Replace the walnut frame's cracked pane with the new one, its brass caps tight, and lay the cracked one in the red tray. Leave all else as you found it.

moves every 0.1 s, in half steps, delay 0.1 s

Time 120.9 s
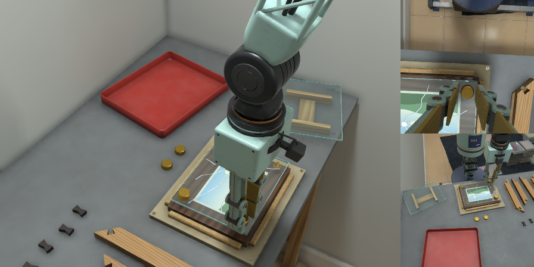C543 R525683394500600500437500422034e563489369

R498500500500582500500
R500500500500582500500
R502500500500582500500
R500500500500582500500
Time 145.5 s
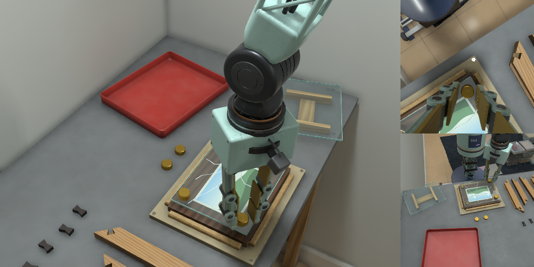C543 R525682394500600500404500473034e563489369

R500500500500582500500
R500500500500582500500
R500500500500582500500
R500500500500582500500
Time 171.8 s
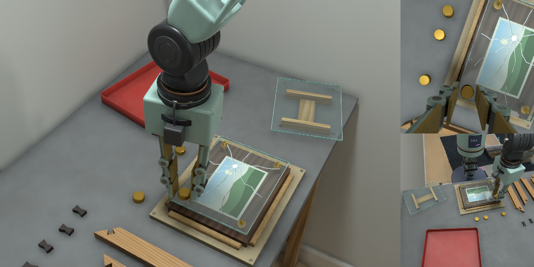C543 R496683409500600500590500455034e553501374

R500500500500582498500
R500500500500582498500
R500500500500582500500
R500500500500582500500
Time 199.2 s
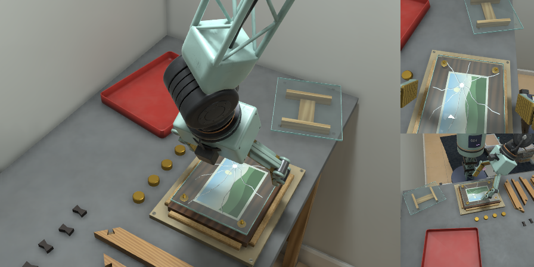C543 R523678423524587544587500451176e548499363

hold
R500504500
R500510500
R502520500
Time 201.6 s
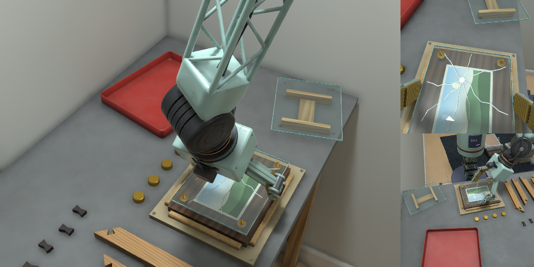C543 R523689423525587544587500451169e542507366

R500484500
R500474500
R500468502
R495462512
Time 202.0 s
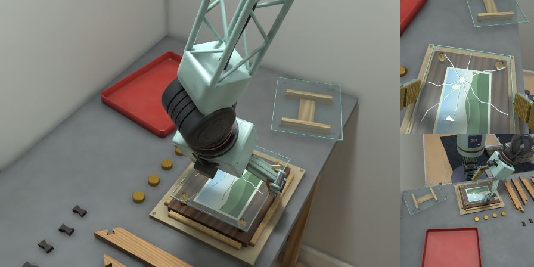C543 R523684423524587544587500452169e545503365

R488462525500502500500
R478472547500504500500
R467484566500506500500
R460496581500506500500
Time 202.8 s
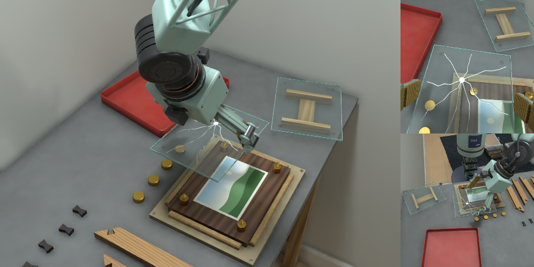C543 R510679452529587540583498444169e546512379

R455502595504504502500
R457502595506504502500
R457502595506504502500
R457504593506504502500
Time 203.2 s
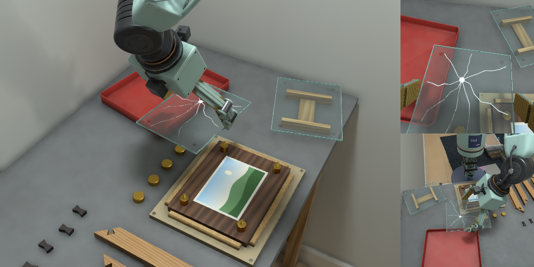C543 R501680472531587538580497440169e543524390

R457504593506504502500
R457506593506502502500
R457506591506502502500
R462512583506502502500
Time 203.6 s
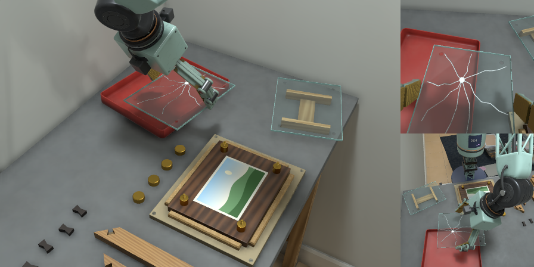C543 R492681491533587536577497437169e540540400

R466520574
R471528562508498503500
R476530552
R481526541
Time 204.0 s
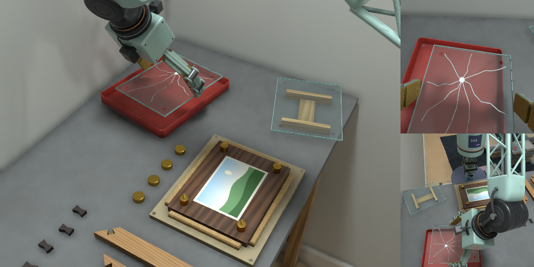C543 R486685503533587536577498436169e538553406

R486520531
R493512517
R495506508
hold
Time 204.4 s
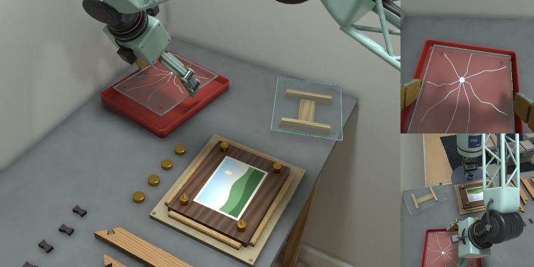C543 R484689509532587538577499436169e537562409

hold
hold
R500502500
R500508500
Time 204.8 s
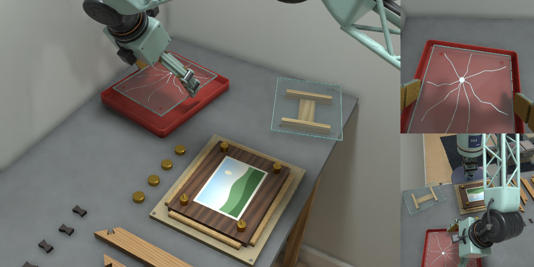C543 R483689509532587539577500437169e537561409

R500520502
R500528502
R500532502
R500528500
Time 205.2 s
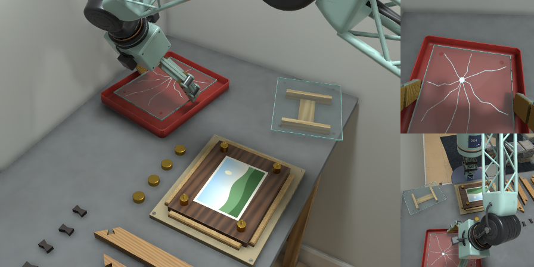C543 R484695509532587538577499436169e536566410

R500524498
R500516498
R500508500
R500504500500500500510
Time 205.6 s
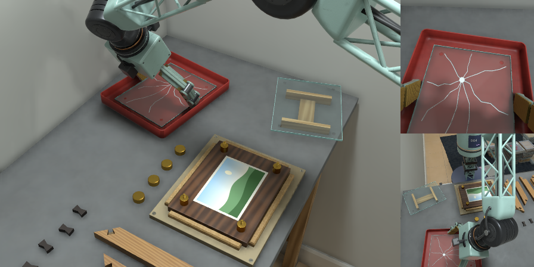C543 R483698509532586539577500437169e535568410

hold
hold
hold
hold
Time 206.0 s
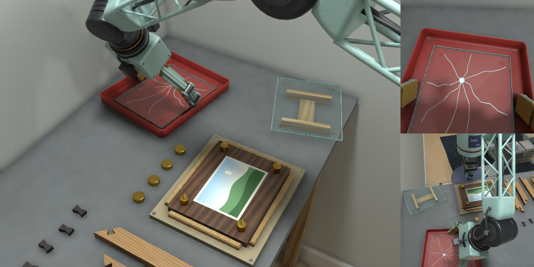C543 R484699509532586539577500437176e535568410

hold
R500498500
R500494500
R500486500
R500476500
R502462500
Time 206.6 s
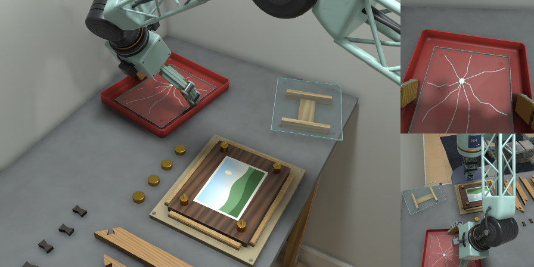C543 R483697509532586539577500437176e536566409

R508452499500498500500
R525454494498496500500
R545460489498494500500
R571474487498490502500
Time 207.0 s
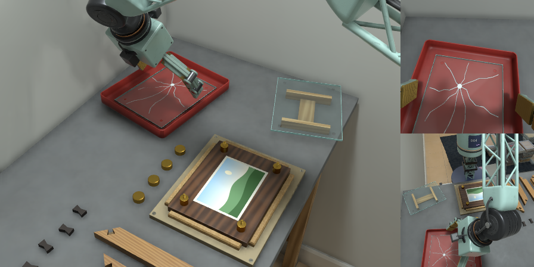C543 R487688508531586540579500439176e540553408

R590484483498488502500
R604490482496486500500
R604492482496486500500
R606492480496486500500
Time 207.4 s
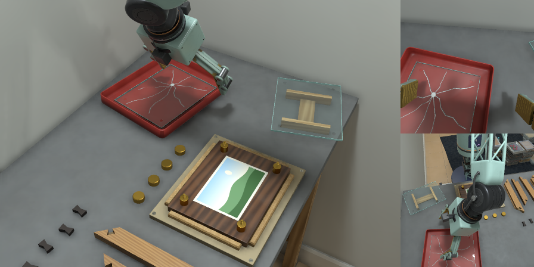C543 R506685505525587543585501448176e552532407

R608492480496486498500
R606496480494486498500
R606498482496486498500
R606500484496486498500
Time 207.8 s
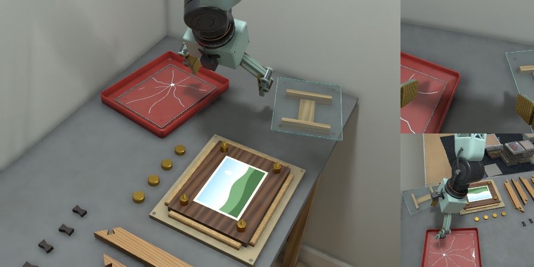C543 R528683500519587546591501459176e565517407

R606504482498486498500
R608504482498488498500
R606504482498488498500
R602504484498486496500
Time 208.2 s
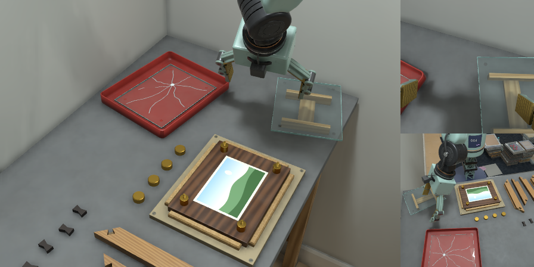C543 R551684496514587548595502470176e578508409

R596504483498488496500
R579504484498490498500
R563504487500492498500
R543504491
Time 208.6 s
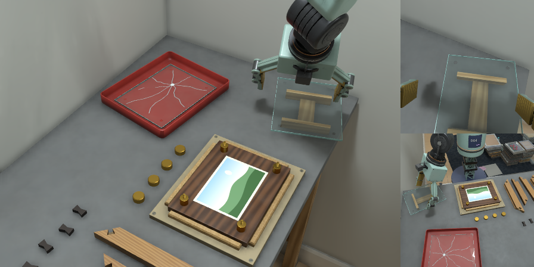C543 R568685493510587549598501479176e586503411

R520504496
R508502499498500498500
R502500500
hold
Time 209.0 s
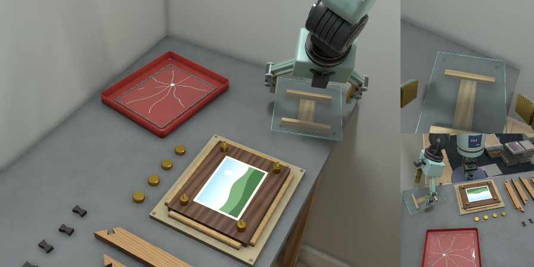C543 R574685491509587549598500481176e590502412

hold
R500504500
R500510500
R500522500
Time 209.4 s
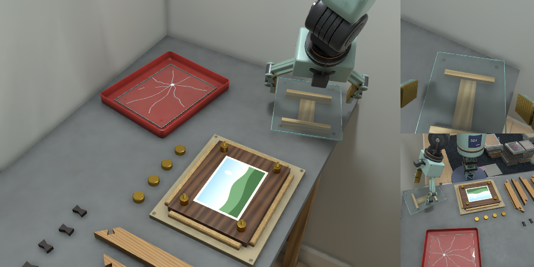C543 R573685491509587549598500481176e589503413

R500530500
R500536500
R500534500
R500528500
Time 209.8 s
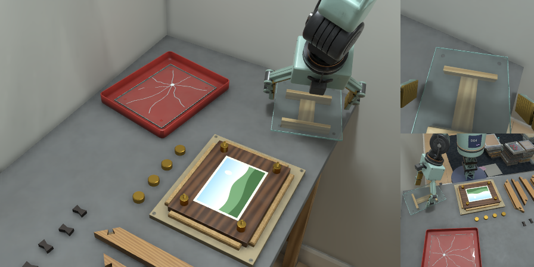C543 R573692491510587549598500481176e587508416

R500520500
R500510500
R500506500500500500460
R500504500500502500460
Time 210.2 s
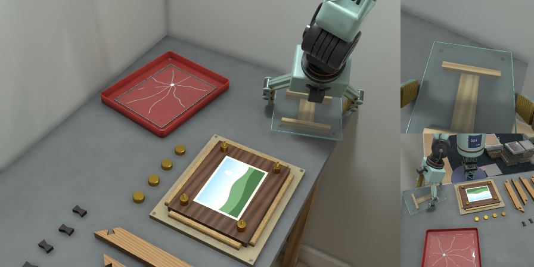C543 R573696491510587549598500481176e586511418

R500500500500500500460
R500500500500500500460
R502500500500500500490
R500500500500500500490
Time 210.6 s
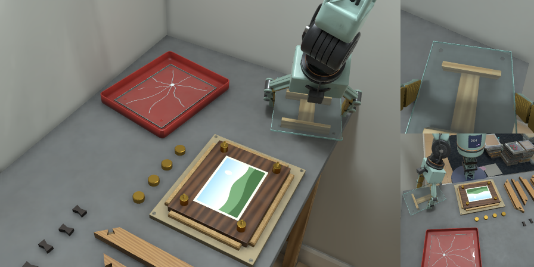C543 R573696492510587549598500481169e586511418

R500500500500500500490
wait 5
R500496498
R500488498
R498478498
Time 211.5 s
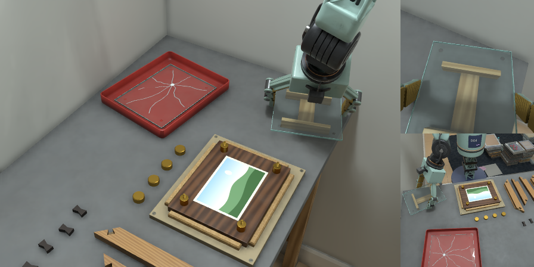C543 R573695491510587549598500481169e586510417

R494464494
R491450487
R486442479
R478444470500502500500
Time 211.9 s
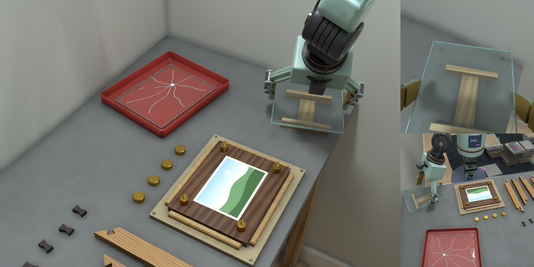C543 R572685489509587549598500481169e588502411

R465460453498506498500
R456474441498510498500
R447490428500512498500
R444496422500512500500
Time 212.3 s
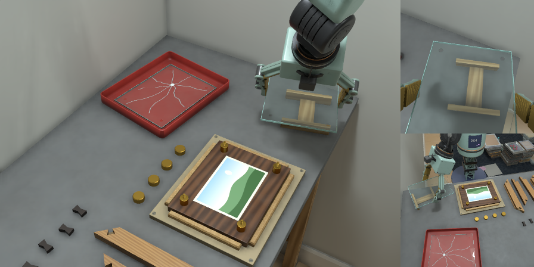C543 R563679477513587548597500475169e581497401

R440500419498512500500
R440502419496512500500
R440502417496512500500
R440500417498510500500
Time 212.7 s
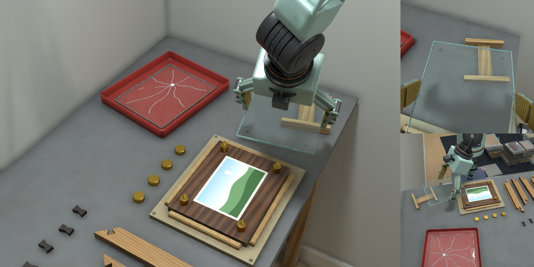C543 R550679460517587547594500466169e569497389

R440500419498510500500
R440502419498512500500
R440502419498512500500
R442502419498512500500
